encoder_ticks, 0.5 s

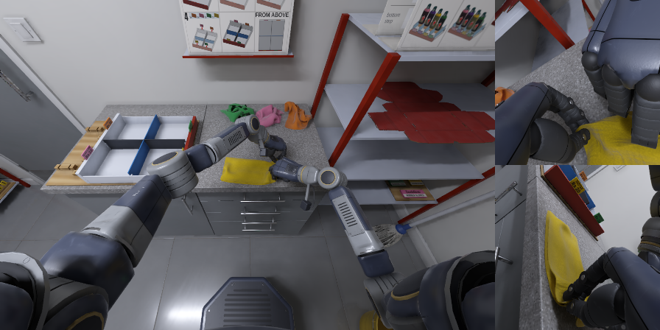R joints 63 25 -74 90 66 -52 -71, 523 -113 30, 42 17 -89, 35 87 34, 0, tips 13 39 125, 24 47 125, 6 51 126, -10 43 56, -22 41 51. L joints -11 68 -68 23 94 -52 -57, 613 -123 26, 1 -4 -100, -26 97 -4, 0, tips 20 -45 122, 24 -58 126, 10 -55 124, -10 -43 56, -22 -41 51. Torso joints 652. Base. Head 0 52. Camera 110 -1 636, 61 0 -79, 0 -100 0
2762,2336,1203,3073,2802,1460,1239,0,13,39,125,24,47,125,6,51,126,-10,43,56,-22,41,51,1919,2823,1277,2306,3123,1461,1397,0,20,-45,122,24,-58,126,10,-55,124,-10,-43,56,-22,-41,51,652,0,0,2048,2048,2640

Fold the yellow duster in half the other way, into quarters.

2741,2357,1207,3066,2800,1457,1237,0,21,78,104,17,30,116,4,32,114,-11,43,56,-21,41,52,1922,2821,1273,2312,3114,1477,1417,0,19,-73,106,20,-38,117,5,-40,116,-10,-43,56,-21,-41,51,652,0,0,2048,2047,2640
